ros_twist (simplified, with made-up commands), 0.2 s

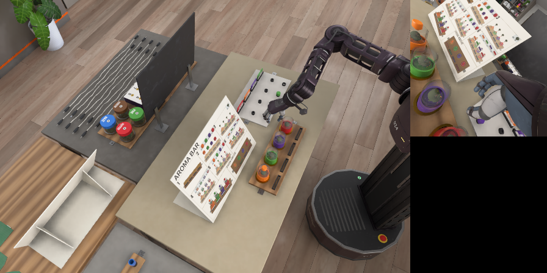R 532 -197 113, 2 0 -100, 100 -5 2, 32, tips 13 17 105, 20 61 106, 5 61 105, -9 34 56, -18 32 50. Base. Camera 798 572 1201, 3 -55 -83, -99 7 -8

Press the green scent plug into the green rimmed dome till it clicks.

twist: {linear: {x: -0.076, y: -0.217, z: -0.030}, angular: {x: 0.00, y: 0.00, z: 0.00}}
gripper: {position: 0.032}
thumb: {thumb_x: 0.000, thumb_y: 0.000, thumb_z: 0.000}
index: {index_x: 0.000, index_y: 0.000, index_z: 0.000}
middle: {middle_x: 0.000, middle_y: 0.000, middle_z: 0.000}
ring: {ring_x: 0.000, ring_y: 0.000, ring_z: 0.000}
little: {little_x: 0.000, little_y: 0.000, little_z: 0.000}
cmd_vel: {linear: {x: 0.000, y: 0.000}, angular: {z: 0.00}}
